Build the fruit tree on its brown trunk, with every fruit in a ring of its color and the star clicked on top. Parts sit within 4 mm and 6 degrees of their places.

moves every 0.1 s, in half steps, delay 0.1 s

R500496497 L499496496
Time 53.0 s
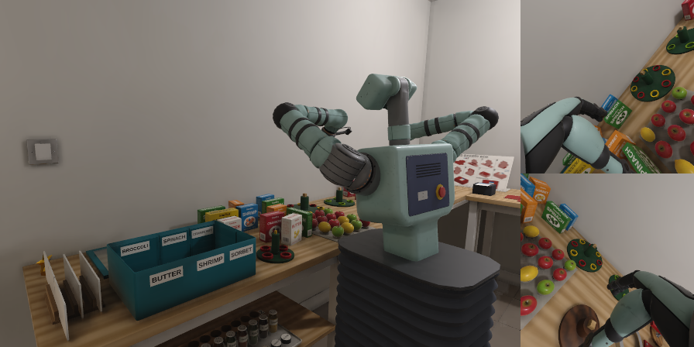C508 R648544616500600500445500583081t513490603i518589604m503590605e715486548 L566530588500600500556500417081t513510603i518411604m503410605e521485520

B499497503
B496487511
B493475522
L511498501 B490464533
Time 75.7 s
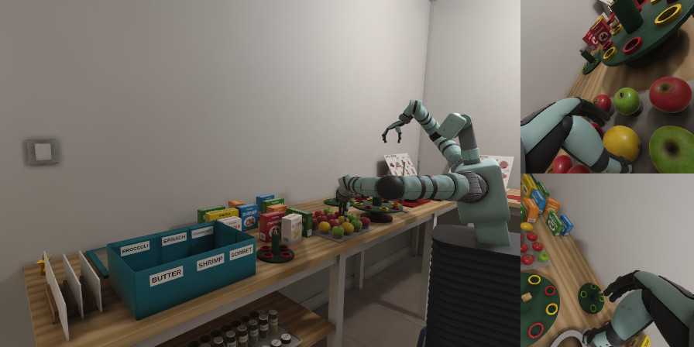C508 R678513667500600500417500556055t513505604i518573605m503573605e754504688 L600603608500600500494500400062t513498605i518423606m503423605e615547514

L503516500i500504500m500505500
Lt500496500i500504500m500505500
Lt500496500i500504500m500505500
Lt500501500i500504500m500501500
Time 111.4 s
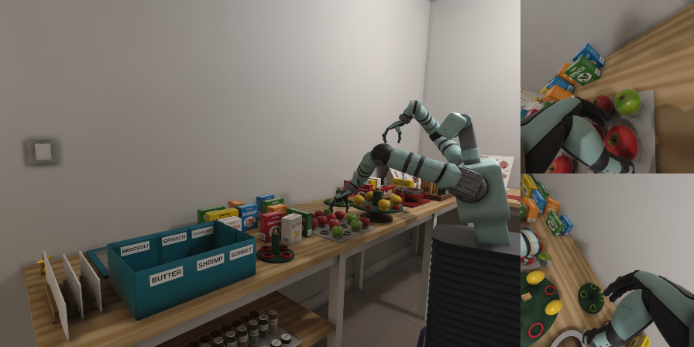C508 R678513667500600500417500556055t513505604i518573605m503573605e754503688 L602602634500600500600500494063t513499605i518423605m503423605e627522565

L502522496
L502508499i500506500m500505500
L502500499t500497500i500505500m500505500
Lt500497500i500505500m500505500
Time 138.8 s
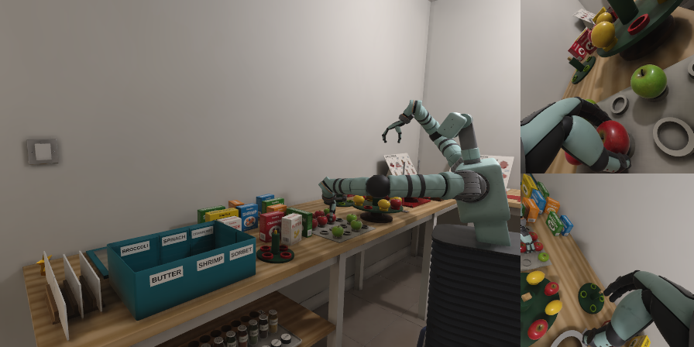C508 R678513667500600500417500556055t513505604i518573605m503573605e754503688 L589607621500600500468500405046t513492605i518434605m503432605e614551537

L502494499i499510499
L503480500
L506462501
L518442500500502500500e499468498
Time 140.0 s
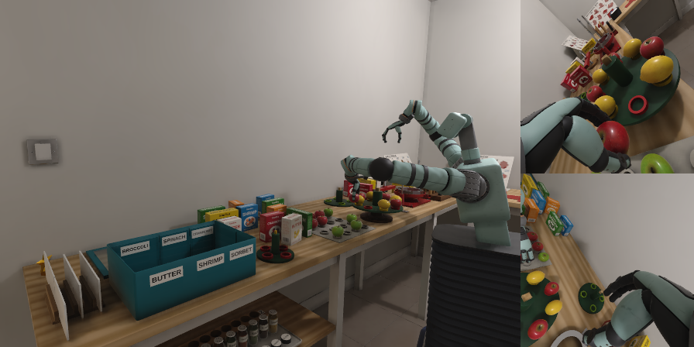C508 R678513667500600500417500556055t513505604i518573605m503573605e754503688 L622582627499600500451499413045t513492604i518435605m503433605e615534535

L581504513499510498500e503496526
L559518508500508500500e502500522
L538528505
L518526500
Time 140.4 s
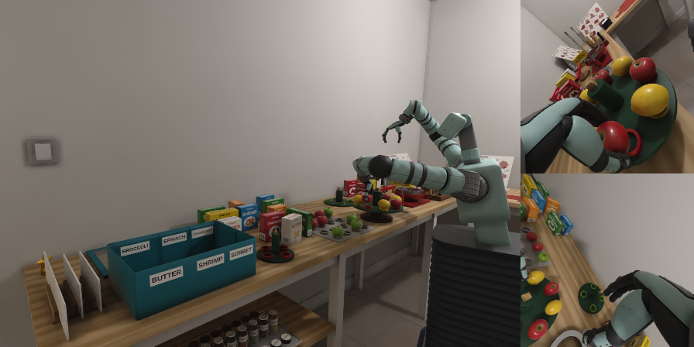C508 R678513667500600500417500556055t513505604i518573605m503573605e754503688 L637584630499600500444499417045t513492604i518435605m503433605e616532539

L506520498
hold
hold
hold
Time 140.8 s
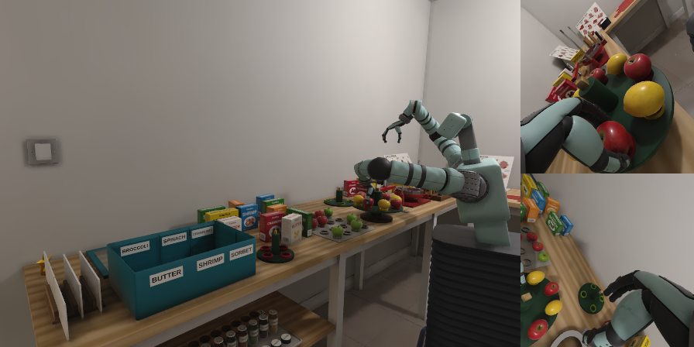C508 R678513667500600500417500556055t513505604i518573605m503573605e754503688 L638588630500600500444500417045t513492604i518435605m503433605e615534540

L502502499t500494500i500504500m500502500
L502506499t499500500i500501500m500501500
L502504499t500501500i500499500m500499500
Lt500502500i500498500m500498500
L502498499t500502500i500498500m500497500
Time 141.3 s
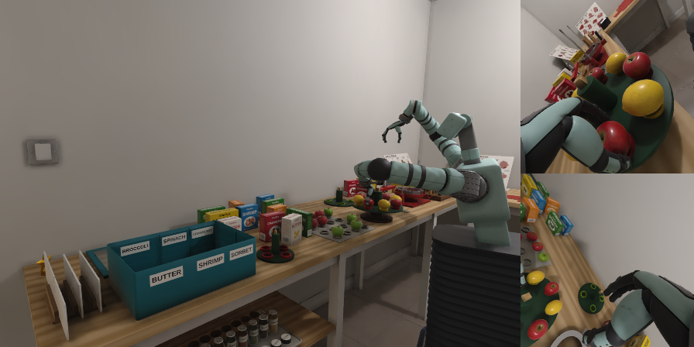C508 R678513667500600500417500556055t513505604i518573605m503573605e754503688 L638590630500600500444500417048t513494604i518434606m503433606e615535541

Lt500502500i500497500m500497500
Lt500504500i500493500m500494500
Lt500502500
R502496499t500502500i500498500m500498500 L502494499t500499500
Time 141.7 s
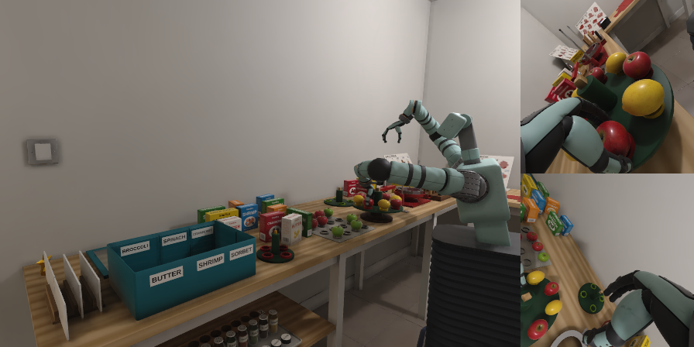C508 R678513667500600500417500556055t513505604i518573605m503573605e754503688 L638590630500600500444500417056t513497605i518429606m503428606e615535541

R494494508t500506500i500497500m500499500 L500480497t500498500
R483496520t500502500i500498500m500499500 L499460496500498500500
R468508540500502500500 L487436482500490500500
R454522557 L475418464500480500500m501500500
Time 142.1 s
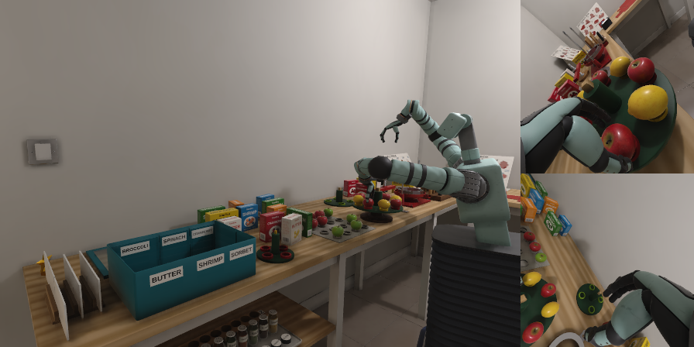C508 R675513671500600500417500556050t513508604i518571605m503572605e752504689 L638584630500600500446500416057t513496604i518426606m503426606e615533540

R443538569501506502500 L459414445500468500500e510444431
R436550577501508502500 L448418431500456500500e517442415
R435556581501508502500 L442426421500452500500
R435560581501510502500 L437434415500452500500
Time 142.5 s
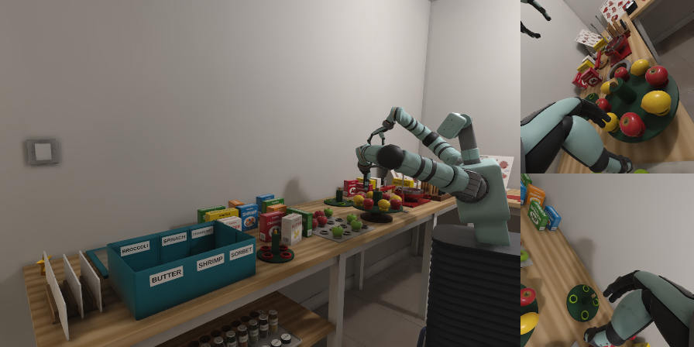C508 R662522687501600499420501560051t513508604i518571605m503572605e746511692 L628566617499600500471500404057t513496604i518426606m504426606e618521525

R436568580503510500500 L432442413499450498500
R438570578503510500500 L431446412499450498500
R439574577501510502500 L430452410498452501500
R442576574503510503500 L430456410498452501500
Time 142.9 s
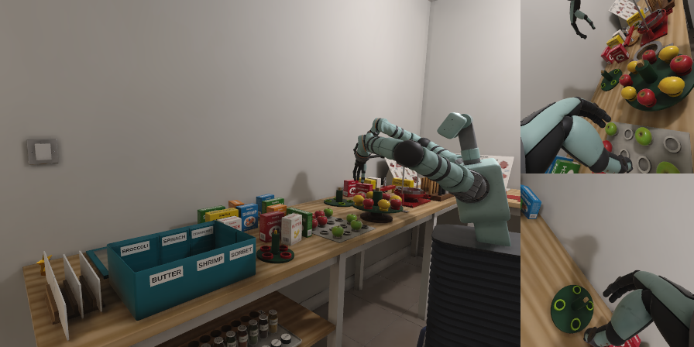C508 R648537705501600499425501566051t513508604i518571605m503572605e736519694 L613554598500600501508501400057t513496604i518426606m504426606e624516505

R445580572503510503500 L437464415497456500500
R446584569501510502500 L443472423497462500500
R449590564501510502500 L449482436498472501500
R455594558503508503500 L459490448498484501500
